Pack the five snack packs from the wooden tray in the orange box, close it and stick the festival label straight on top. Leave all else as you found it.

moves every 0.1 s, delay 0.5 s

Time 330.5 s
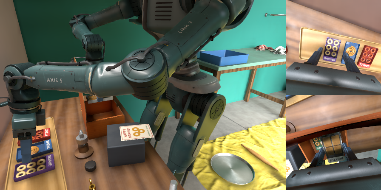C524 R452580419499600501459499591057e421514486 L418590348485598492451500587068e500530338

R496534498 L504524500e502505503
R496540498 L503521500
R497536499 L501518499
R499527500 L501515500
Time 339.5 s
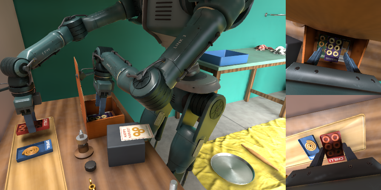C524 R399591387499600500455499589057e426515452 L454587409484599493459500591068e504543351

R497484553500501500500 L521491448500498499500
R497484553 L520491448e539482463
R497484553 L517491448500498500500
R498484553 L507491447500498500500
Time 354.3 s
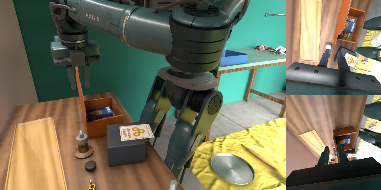C524 R423553439516592463590501543027e433499532 L453550373492598519592500540027e519511323

R497500489500501500500 L495500488 B491488506
R498500488500501500500 L495500487500501500500 B491488506
R498500488500502500500 L495500487 B490487506
R498501488 L495500487500501500500 B490487506
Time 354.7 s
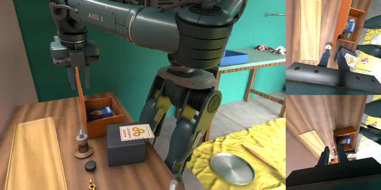C524 R423553439516592464590501543027e430500533 L453550373492598520592500540027e522510327

R498500489 L495500487500502500500 B490486506
R498500488500501500500 L495500486 B490486506
R497500488 L495500487500501500500 B489486506
R497500488499502500500 L495499487500501500500 B489486506
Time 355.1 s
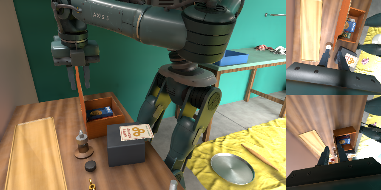C524 R422553439516592464590501543027e427501533 L453550373491598519592500540027e525510333

R498500487 L495500486500501500500 B489486506
R498500487500501500500 L494500486499501500500 B489486506
R497500487500501500500 L494500486499501500500e499494499 B489486506
R498500487 L495500486500502500500 B489486507
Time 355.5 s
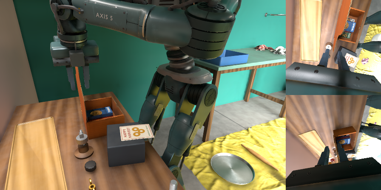C524 R422553439517592464590501543027e424502534 L452550373492598519592500540027e527509340

R498500488500501500500 L495500486 B489486507
R498500488500502500500 L495500486500501500500 B489486506
R497500487 L495500486500501500500 B490486506
R497500488500501501500 L495500487 B490486506
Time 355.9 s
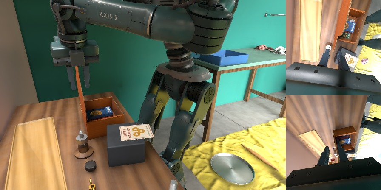C524 R422553439517591463590501543027e421503535 L452550373492598519592500540027e529508347

R498500488500501500500 L494500487500501500500 B490486506
R498500488500501500500 L495500487 B489486506
R498500488500501500500 L495500487499501500500 B490487506
R498500489 L496500487 B490487506
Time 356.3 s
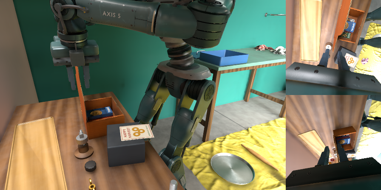C524 R423553439517591463590501543027e419504535 L453550373492598519592500540027e531506355

R498500489500501500500 L495500488500502500500 B491488505
R497500489500502500500 L495500488 B491488505
R498500489 L496499489 B491489505
R498500490e499498491 L497500489 B491489505
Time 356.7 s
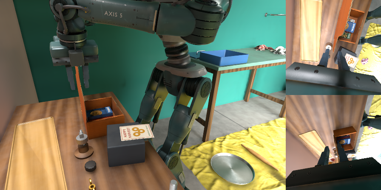C524 R422553440517591463590501543027e417505535 L452550373492598519591500540027e531506363

R499500491500501500500e499497492 L496500490500501500500 B492489505
R498500491 L496500490 B493490505
R498500492 L496500491500501500500 B493490504
R499500492500501501500 L497500491 B493491504
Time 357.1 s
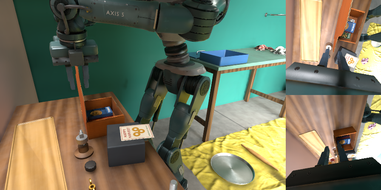C524 R422553440517592463590501543027e416505535 L452550373492598519592500540027e531505370

R499500493 L497500492499501501500 B493492504
R499500493 L497500492 B494493504
R499500493 L498500492500501500500 B495493503
R499500494 L498500493 B495493502
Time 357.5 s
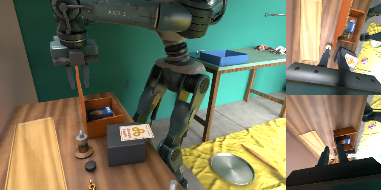C524 R422553440517592463590501543027e415504535 L452550374492598519591500540027e530504376

R499500495500501500500 L497500495 B495494502
R499500496 L498500496 B496495502
R499500496 L499500495 B497496502
R499500497 L499500496 B498497502
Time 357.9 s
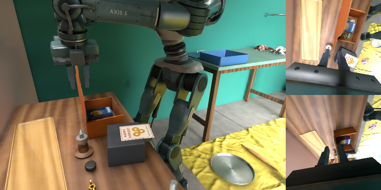C524 R422553440516592464590501543027e415504535 L452550374491598519592501540027e530503382

R500500498 L499500497 B498497502
R500500498 L499500498
B499498500
L499500499500501500500
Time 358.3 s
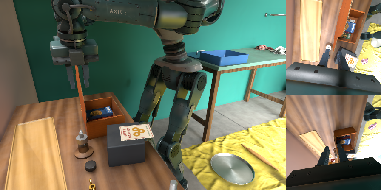C524 R422553440516592464590501543027e414505535 L452550374491598519592500540027e528502386

hold
hold
hold
R503508498500501500497 L500509502500500500497
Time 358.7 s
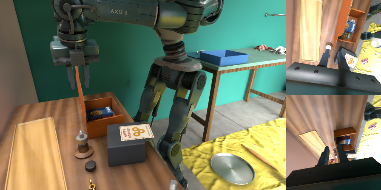C524 R422553440516592464590501544027e414505535 L452550374491598519591500541027e528502388

R506517496500502499500 L501518505
R508523494500502499497 L501524506
R507524492 L500525506
R505521493 L498522505
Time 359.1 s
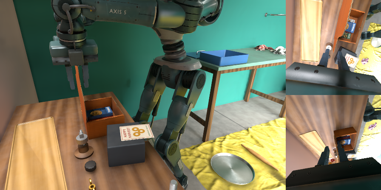C524 R422553440516592464590501543027e414505535 L452550374492598519592500540027e527502388

R503516494 L498517504
R501509497 L499509502
hold
R500500500 L500500500
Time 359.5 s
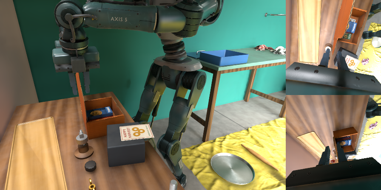C524 R424559438516592463591500542023e415507534 L452556375492598519592500540024e528505388

R500500500500500500497 L500500500500500500497
hold
R500500500500500500497 L500500500500500500497
hold
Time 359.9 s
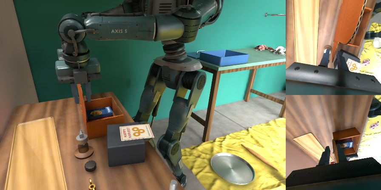C524 R425565436516592463591500541023e416511532 L452564377492598519592500540024e527509389

R501500500500500500497 L500500500500500500497
hold
R500500500500500500497 L500500500500500500497
hold
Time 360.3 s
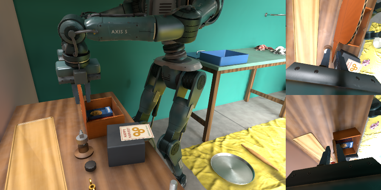C524 R425566436516592463591501541020e416511531 L452564377492598519592500540021e527509389

R500500500500500500497 L500500500500500500497
hold
R500500500500500500497 L500500500500500500497
hold
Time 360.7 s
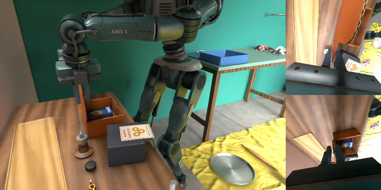C524 R425566436516592463591501541014e416511531 L452564377492598519592500540015e527509389

hold
hold
R502500501500505500500 L501500500500496501500
R504500501500509500500 L503500501500491501500
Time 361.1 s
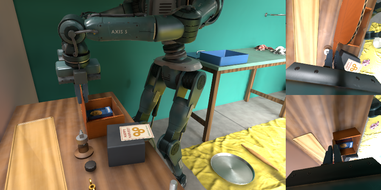C524 R425566436516592463591501541006e416511531 L452564377492598519592500540007e527509389

R506500502500514500500 L505500503500486500500
R508500502500517500500 L506500504500483500500
R509500502500518500500 L506500505500482500500
R509500501500518500500 L505500504500482500500
